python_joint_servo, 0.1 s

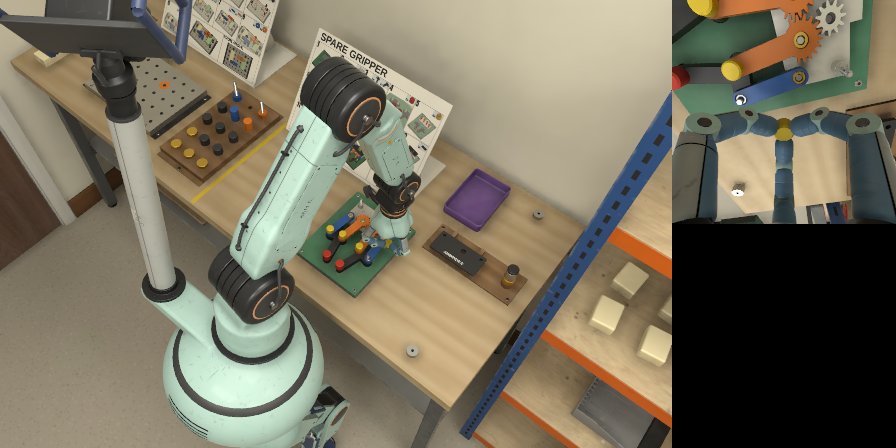R joints 10 23 132 3 18 33, 338 -63 68, 1 -1 -100, 71 -71 1, 13, tips 0 -15 131, 13 8 132, -11 7 131. Torso joints 286. Base. Camera -339 -455 1322, 43 35 -83, 64 -77 0
arm.servo_j([0.169, 0.397, 2.301, 0.050, 0.314, 0.571])
arm.gripper.move(0.013)
arm.move_thumb(0.000, -0.015, 0.131)
arm.move_index(0.013, 0.008, 0.132)
arm.move_middle(-0.011, 0.007, 0.131)
torso.move(0.286)
base.move(0.000, 0.000, 0.000)

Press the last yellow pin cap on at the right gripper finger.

arm.servo_j([0.126, 0.381, 2.411, 0.060, 0.228, 0.627])
arm.gripper.move(0.000)
arm.move_thumb(0.000, -0.005, 0.125)
arm.move_index(-0.001, -0.001, 0.120)
arm.move_middle(0.002, 0.000, 0.122)
